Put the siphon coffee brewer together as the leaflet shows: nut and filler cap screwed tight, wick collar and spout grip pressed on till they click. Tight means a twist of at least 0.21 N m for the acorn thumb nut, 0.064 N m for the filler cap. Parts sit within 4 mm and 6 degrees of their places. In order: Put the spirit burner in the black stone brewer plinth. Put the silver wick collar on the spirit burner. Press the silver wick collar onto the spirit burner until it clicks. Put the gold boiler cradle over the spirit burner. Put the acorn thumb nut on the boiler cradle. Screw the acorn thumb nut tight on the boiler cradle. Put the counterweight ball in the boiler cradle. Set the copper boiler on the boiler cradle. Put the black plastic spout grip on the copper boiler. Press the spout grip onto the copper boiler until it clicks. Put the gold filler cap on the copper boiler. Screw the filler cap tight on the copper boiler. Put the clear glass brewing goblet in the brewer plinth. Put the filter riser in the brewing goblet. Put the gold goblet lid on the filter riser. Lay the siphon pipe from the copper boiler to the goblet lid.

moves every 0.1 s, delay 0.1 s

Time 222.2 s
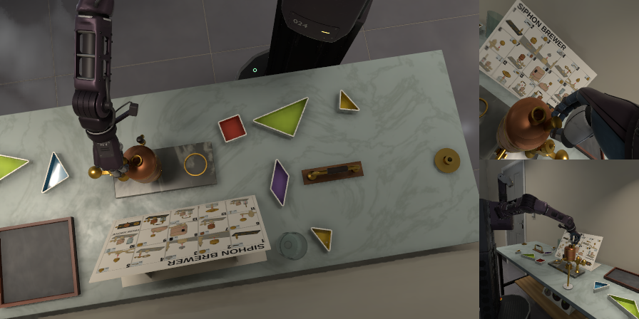C579 R433758298500600500504500400015t508524604i520551605m505552605r492533549l482533545e442689381

R500500500t501498500i502503500m503503500
Rt501497499i501505499m503505499
Rt502496500i500507500m500508500r500500502l500500501
Rt502497500i499506500m498505500l500500502
Rt502499501i499503501l500500503
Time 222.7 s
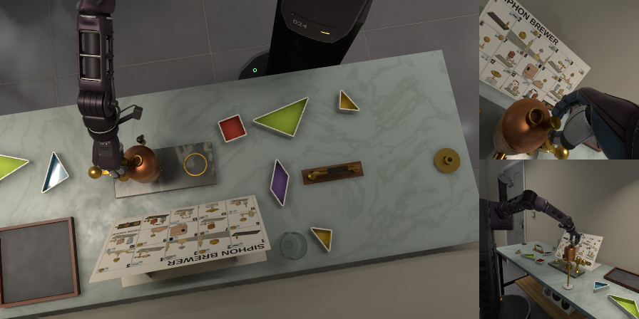C579 R433758298500600500497500400024t510520604i522556605m509557605r492533551l482533546e443686380

R502499501500498500500i499501500m498499500r500500502l500500503
R503499501500486500500t501501500i499500500
R502499501501471501500m499499500r500500502
R501500501500460500500t501500500m499500500
R501500500500456500500
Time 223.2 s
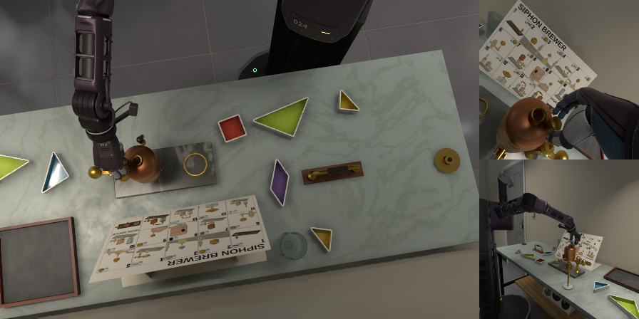C579 R433758298499600501517501401027t512520604i520559605m506559605r492533554l482533549e442692381

R502499500499454500500r499501501
R502499500499455500500
R502500500500467500500
R502500500500485500500r500500501
hold
